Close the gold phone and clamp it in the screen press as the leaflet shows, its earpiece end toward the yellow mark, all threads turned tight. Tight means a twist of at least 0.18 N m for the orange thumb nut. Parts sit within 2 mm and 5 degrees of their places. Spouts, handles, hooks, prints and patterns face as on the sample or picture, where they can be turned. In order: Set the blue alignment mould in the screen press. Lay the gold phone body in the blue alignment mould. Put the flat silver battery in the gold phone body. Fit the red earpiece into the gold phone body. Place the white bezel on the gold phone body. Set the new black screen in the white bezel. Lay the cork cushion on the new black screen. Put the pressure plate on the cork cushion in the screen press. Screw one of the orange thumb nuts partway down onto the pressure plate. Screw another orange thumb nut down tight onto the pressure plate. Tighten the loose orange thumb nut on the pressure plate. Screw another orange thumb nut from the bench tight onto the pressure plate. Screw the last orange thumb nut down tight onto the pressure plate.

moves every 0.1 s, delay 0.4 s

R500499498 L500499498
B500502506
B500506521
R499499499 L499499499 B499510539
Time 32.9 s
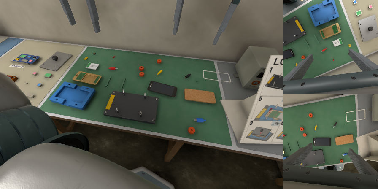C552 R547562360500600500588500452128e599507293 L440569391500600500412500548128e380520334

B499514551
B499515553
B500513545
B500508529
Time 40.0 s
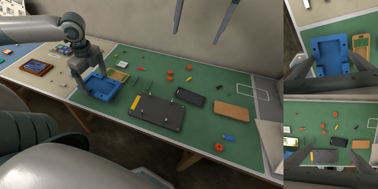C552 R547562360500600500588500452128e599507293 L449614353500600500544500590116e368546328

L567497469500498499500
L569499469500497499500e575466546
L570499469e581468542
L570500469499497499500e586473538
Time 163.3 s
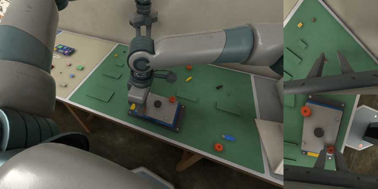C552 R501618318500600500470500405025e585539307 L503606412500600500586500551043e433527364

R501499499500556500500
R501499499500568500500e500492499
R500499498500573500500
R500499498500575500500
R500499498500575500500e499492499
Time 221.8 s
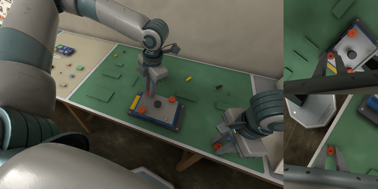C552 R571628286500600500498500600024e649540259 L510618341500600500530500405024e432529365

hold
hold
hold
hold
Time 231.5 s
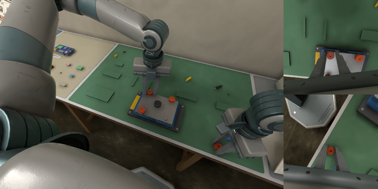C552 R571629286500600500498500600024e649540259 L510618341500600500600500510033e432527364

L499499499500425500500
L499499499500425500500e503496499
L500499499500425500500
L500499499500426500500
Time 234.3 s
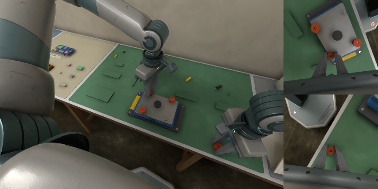C552 R571629286500600500498500600024e649540259 L510618341500600500420500440025e434520363

L500499499500574500500
L500499499501575500500
L500499499501575500500e500505501
L500499499501575500500
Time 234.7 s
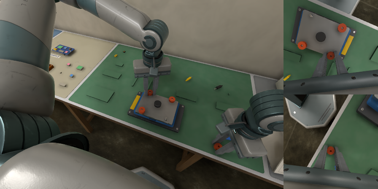C552 R571629286500600500498500600024e649540259 L510618341500600500401500517025e433522363

L501499499501575500500
L501499499501575500500e500506502
L501499499501575500500
L501499499501575500500e502502501
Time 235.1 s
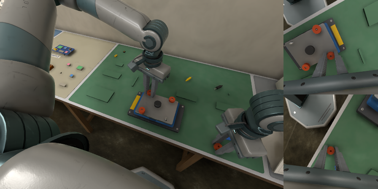C552 R571629286500600500498500600024e649540259 L510618341500600500446500584025e433523363

L501499499501574500500
L501499499501574500500
L501499498501575500500
L501499498501575500500e502504501
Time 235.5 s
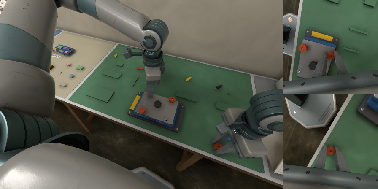C552 R571629286500600500498500600024e649540259 L510618341500600500515500599025e432525364

L501499498500575500500
L501499498500575500500
L501499498500575500500e499505502
L500499498500575500500
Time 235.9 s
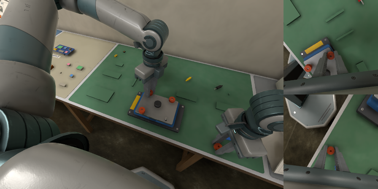C552 R571629285500600500498500600024e649540259 L510618341500600500583500556025e432527364

L500499498500575500500e500503501
L500499498500575500500
L500499498500575500500
L500499498500575500500e500504501
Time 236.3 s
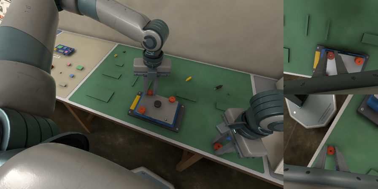C552 R571629285500600500498500600024e649540259 L510618341500600500597500477025e432528365

L500499498500575500500
L500499498500571500500
L500499498500551500500
L500499499500529500500
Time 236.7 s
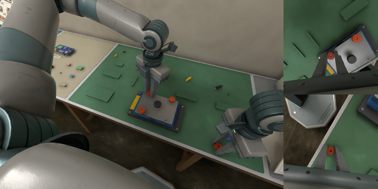C552 R571629285500600500498500600024e649540259 L510618341500600500540500408025e432530365

hold
hold
hold
hold
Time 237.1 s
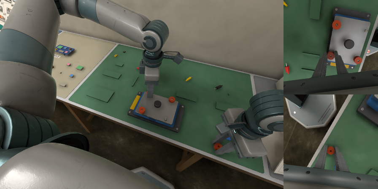C552 R571629286500600500498500600024e649540259 L510618341500600500487500401025e432531365

L500499499500500500510
L500499499500500500508
hold
hold
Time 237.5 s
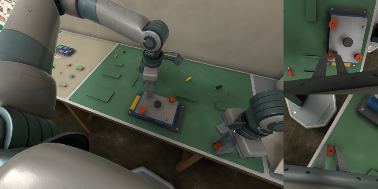C552 R571629286500600500498500600024e649540259 L510618341500600500485500401026e431531365

L499499499500488500500e500498500
L499499499500467500500
L499499499500448500500e502495499
L500499499500436500500
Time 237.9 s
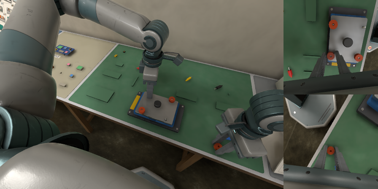C552 R571629286500600500498500600024e649540259 L510618341500600500485500401033e432531365

L500499499500431500500
L500499499500429500500e503495499
L500499499500428500500
L500499499501428500500
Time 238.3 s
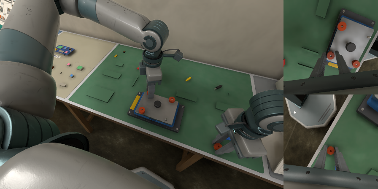C552 R571629286500600500498500600024e649540259 L510618341500600500530500405033e432530365

L500499499501428500500
L499500499500429500500e501498500
L499500499500429500500
L499499499500429500500e502494499
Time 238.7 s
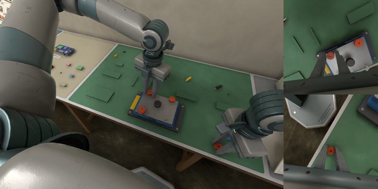C552 R571629286500600500498500600024e649540259 L510618341500600500593500463033e432528365

L500499499500428500500
L500499499500428500500
L500499499500428500500e503495499
L500499499500429500500
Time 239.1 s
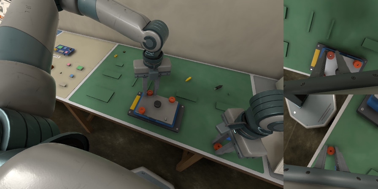C552 R571629286500600500498500600024e649540259 L510619341500600500595500531033e432527365

L500499499500429500500
L500499499500429500500
L500499499500428500500e503495499
L500499499500428500500
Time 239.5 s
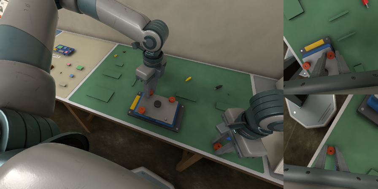C552 R571629286500600500498500600024e649540259 L510618341500600500535500593033e433525364

L500499499500428500500
L499499499500429500500
L499499499500429500500e502495499
L499499499500429500500
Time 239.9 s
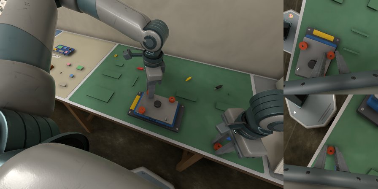C552 R571629286500600500498500600024e649540259 L510618341500600500458500591033e433524364

L500499499500428500500
L500500499500428500500e503495499
L500500499500428500500
L499499499500429500500
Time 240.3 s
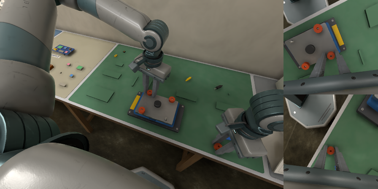C552 R571629286500600500498500600024e649540259 L510618341500600500406500534033e433523363

L500499499500441500500
L500499499500462500500
L500499499501481500500
hold
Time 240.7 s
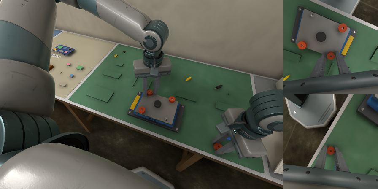C552 R571629286500600500498500600024e649540259 L510618341500600500406500466033e434521363

L499499499500498500481
hold
hold
hold
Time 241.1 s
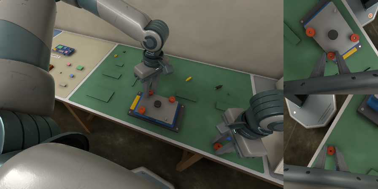C552 R571629286500600500498500600024e649540259 L510618341500600500422500437033e434521363

L500499499500512500500e501498500
L500499499500533500500
L500499499500552500500
L500499499500564500500e498506502
L500499500500569500500
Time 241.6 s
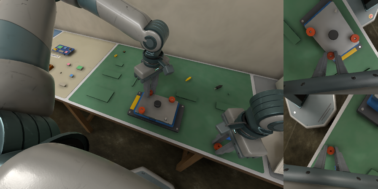C552 R571629286500600500498500600024e649540259 L510618341500600500421500438025e434520363

L500499500500570500500e500504501
L500499500500571500500
L500499500500571500500
L500499500500571500500
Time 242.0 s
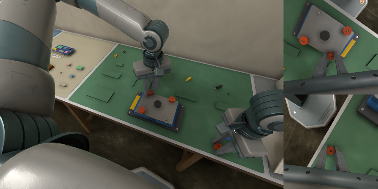C552 R571629286500600500498500600024e649540259 L510618341500600500400500496025e434522363

L501499500500571500500e501504501
L501499499500571500500
L501499499500571500500
L501499499500571500500
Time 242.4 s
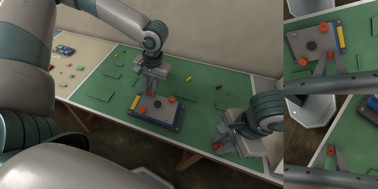C552 R571629286500600500498500600024e649540259 L510618341500600500427500568025e433524364

L501499499500571500500e502505501
L501499499501571500500
L501499498501571500500
L501499498501571500500e502504501
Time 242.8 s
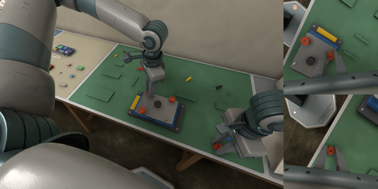C552 R571629286500600500498500600024e649540259 L510618341500600500496500600025e432525364

L501499498501571500500
L501499498501571500500
L501499498501571500500e503504501
L501499498501571500500
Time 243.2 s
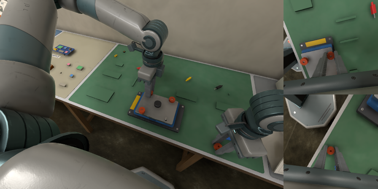C552 R571629285500600500498500600024e649540259 L510618341500600500568500573025e432527364

L501499498501571500500
L500499498500571500500e501504501
L500499498500571500500
L500499498500571500500
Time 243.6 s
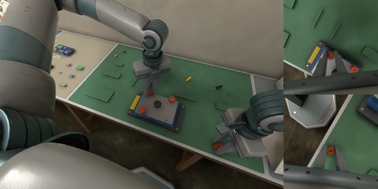C552 R571629285500600500498500600024e649540259 L510618341500600500599500514025e432528364

L500499498500571500500e500503501
L500499498500571500500
L499499498500571500500
L499499498500559500500
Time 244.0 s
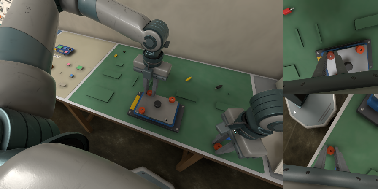C552 R571629285500600500498500600024e649540259 L510618341500600500580500440025e432529365

L499499498500538500500
hold
L499499499500507500500
hold
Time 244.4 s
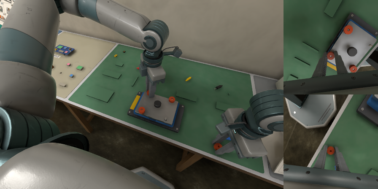C552 R571629286500600500498500600024e648540259 L510618341500600500514500401025e432530365

hold
hold
L499499499500500500510
L499499499500499500509
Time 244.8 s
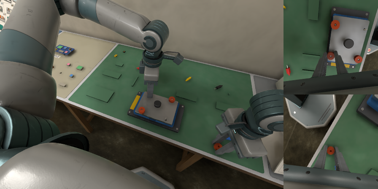C552 R571629286500600500498500600024e648540259 L510619341500600500490500400025e431531365

L500498499500496500500e501497500
L500499499500476500500e501496500
L500499499500454500500
L500499499500436500500
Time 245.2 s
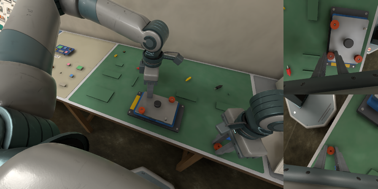C552 R571629286500600500498500600024e649540259 L510619341500600500489500401035e431531365

L500499499500429500500e502495499
L500499499500426500500
L500499499501425500500
L500499499501424500500
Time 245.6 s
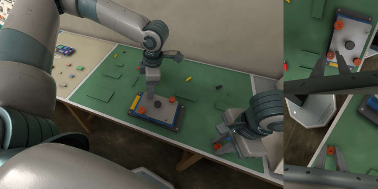C552 R571629286500600500498500600024e649540259 L510619341500600500528500404034e432530365

L499499499501424500500e502496500
L499499499500424500500
L500499499500425499500e501494499
L500500499500425499500
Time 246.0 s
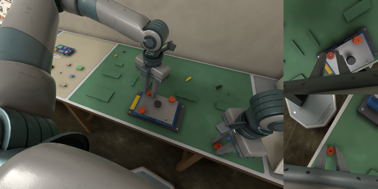C552 R571628286500600500498500600024e649540259 L510618341500600500584500446034e432528365

L500499499500425500500
L500499499500424500500e504495499
L500499499500428500500
L500499499500447500500
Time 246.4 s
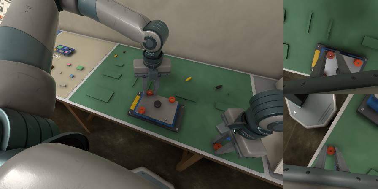C552 R571629286500600500498500600024e649540259 L510619341500600500596500527034e432527364

hold
hold
L499499500500496500480
hold
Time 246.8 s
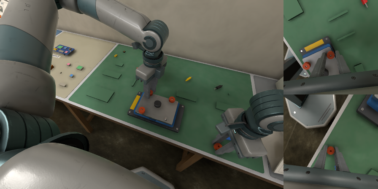C552 R571629286500600500498500600024e649540259 L510618341500600500540500592034e433525364

hold
hold
L499499499500504500500
L499499499500523500500
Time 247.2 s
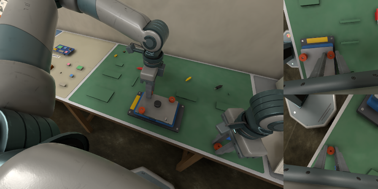C552 R571629286500600500498500600024e649540259 L510618341500600500530500595025e433525364

L499499499500545500500e500504501
L499499499500563500500
L500499499500571500500e501503501
L500499499500574500500
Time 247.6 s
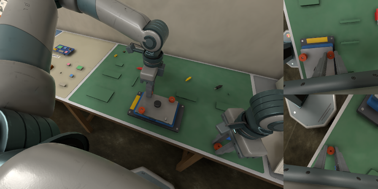C552 R571629286500600500498500600024e648540259 L510618341500600500541500591025e432526364

L500499499500575500500
L500499499500575500500e500504501
L500499499500575500500
L500499500500575500500
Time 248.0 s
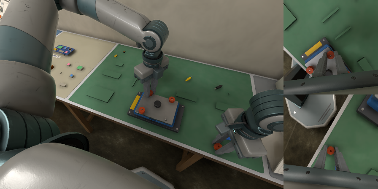C552 R571629286500600500498500600024e649540259 L510619341500600500588500547025e432527364

L500499500501576500500e502504500
L500499500501576500500
L501499499501577500500
L500499499500577500500e500505501
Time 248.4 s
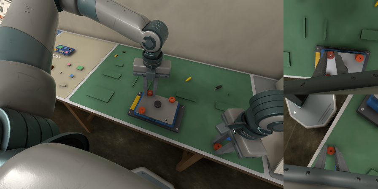C552 R571629286500600500498500600024e649540259 L510619341500600500595500468025e432529365

L500499499500573500500
L501499499500554500500
hold
hold
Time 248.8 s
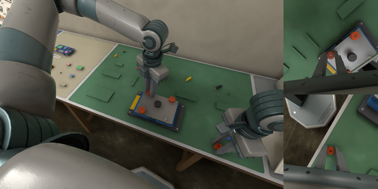C552 R571628286500600500498500600024e649540259 L510618341500600500541500409024e432530365

L501499499500507500500
hold
hold
hold
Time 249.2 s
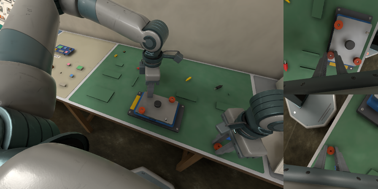C552 R571629286500600500498500600024e649540259 L510618341500600500499500400023e432530365

L500499499500503500510
hold
hold
hold
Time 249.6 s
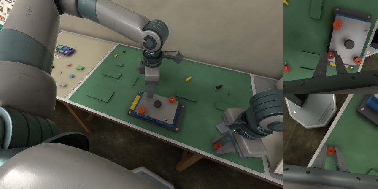C552 R571629286500600500498500600024e649540259 L510618341500600500497500400028e432531365

R500497499 L500498498500500500500
R500494499 L500496499500499500500
R500487499 L500489499500495500500
R499476499 L499479499500488500500
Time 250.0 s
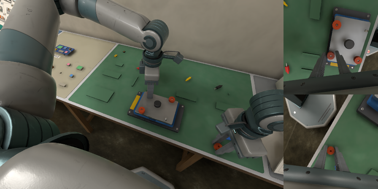C552 R571629286500600500498500600024e649540259 L510618341500600500495500400033e431531365

R499465499 L495471501500481500500e492481494
R499457500 L487468505500475500500
R497456500500495500500 L475473512500474500527
R492461503500487500500 L460482520500475500500
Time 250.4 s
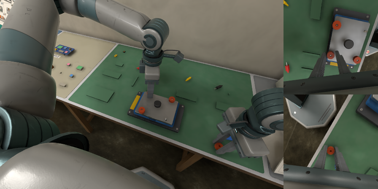C552 R571624286500600500498500600024e649537258 L510615341500600500502500400033e431529365

R485471507500475500500e487480511 L448490527500478500500
R477483511499462500500e483487523 L440496531500479500500
R472491514499453500500 L438498532500481500500
R469496515500447500500 L440499532501482500500
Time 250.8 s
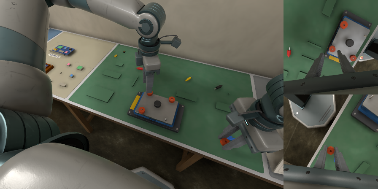C552 R570611286500600501490499600024e648528256 L501607345500600500530500405060e422525362

R468498515501444500500 L448500527501485501500e449513475
R468500515501443500500 L460500520501488501500
R467500516501443500500 L474499512500492501500
R468500516500443500500
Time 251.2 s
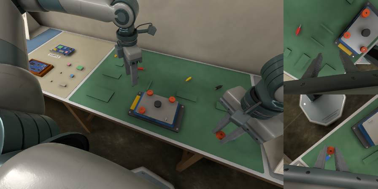C552 R563608290500600499449500586024e642525265 L485606354501600500547499412060e400530353

R467499516500443501500e472507531
R468499515500443501500e474507528
R468499515500443501500e471508528
R467499515501443500500e473508527
